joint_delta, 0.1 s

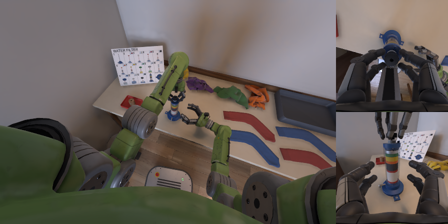R joints 12 -14 29 67 120 -93 19, 513 -42 140, 42 91 0, 91 -42 0, 76, tips 18 -46 146, 18 45 147, -18 46 147, -18 -46 147. L joints -19 10 86 11 50 -135 164, 551 39 222, 0 0 -100, 10 -99 0, 29, tips 19 23 146, 18 -23 147, -18 -22 147, -18 23 147. Torso joints 713. Base. Camera 101 11 785, 52 9 -85, 16 -99 0

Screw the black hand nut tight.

R500500500500500500500501t500500500i500500500m500500500r500500500 L500500499500500500497495t500496500i500505500m500505500r500495500 B500500500
